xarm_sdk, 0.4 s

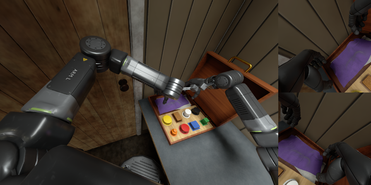R 552 -148 965, 0 3 -100, 78 63 2, 54, tips 15 12 125, 21 81 126, 4 82 125, -12 82 121, -27 83 109. L 465 3 964, 2 -2 -100, -93 -36 -1, 53, tips 15 -13 124, 21 -81 126, 4 -81 126, -12 -81 122, -28 -83 110. Base. Head 18 48. Camera 74 23 1431, 62 21 -75, 31 -95 -1
right.set_servo_cartesian([552.2, -148.2, 964.6, 179.1, -1.2, 128.8])
right.set_gripper_position(478)
right.move_thumb(15.1, 12.3, 124.8)
right.move_index(20.8, 80.9, 125.5)
right.move_middle(3.9, 81.7, 125.0)
right.move_ring(-12.2, 81.7, 121.3)
right.move_little(-27.2, 83.1, 109.1)
left.set_servo_cartesian([465.2, 2.7, 963.7, -179.3, -1.5, -69.0])
left.set_gripper_position(471)
left.move_thumb(14.8, -12.8, 124.4)
left.move_index(21.2, -81.1, 125.6)
left.move_middle(3.9, -81.0, 125.5)
left.move_ring(-12.4, -81.3, 121.8)
left.move_little(-27.5, -83.4, 109.7)
base.move(0.0, 0.0, 0.0)
head.move(18.1, 48.1)

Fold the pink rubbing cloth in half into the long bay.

right.set_servo_cartesian([502.8, -164.0, 966.2, 179.0, -1.3, 124.1])
right.set_gripper_position(479)
right.move_thumb(15.1, 12.1, 124.8)
right.move_index(20.8, 81.1, 125.5)
right.move_middle(4.0, 81.7, 125.0)
right.move_ring(-12.1, 81.2, 121.2)
right.move_little(-27.6, 83.1, 109.1)
left.set_servo_cartesian([428.0, -6.6, 966.5, -179.2, -1.4, -73.7])
left.set_gripper_position(472)
left.move_thumb(14.9, -12.7, 124.3)
left.move_index(21.2, -80.8, 125.6)
left.move_middle(3.9, -81.1, 125.5)
left.move_ring(-12.4, -81.8, 121.8)
left.move_little(-27.4, -83.4, 109.7)
